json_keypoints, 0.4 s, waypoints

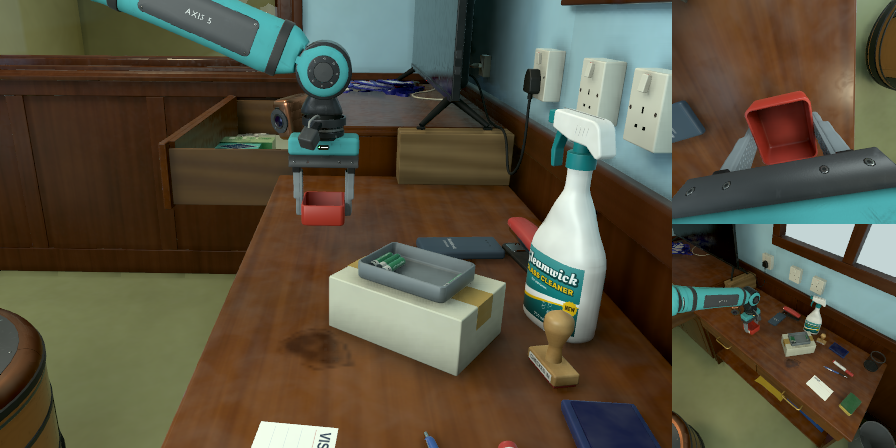R 860 13 71, 0 0 -100, -100 0 0, 69. Camera 901 -911 376, -2 94 -34, 100 2 1
{"arm": {"points": [860.9, 12.8, 190.5, 904.9, 13.3, 70.3, 815.7, 13.3, 70.7]}}

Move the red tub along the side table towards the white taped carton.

{"arm": {"points": [851.7, -74.0, 162.4, 890.9, -74.3, 42.2, 811.3, -74.2, 42.6]}}
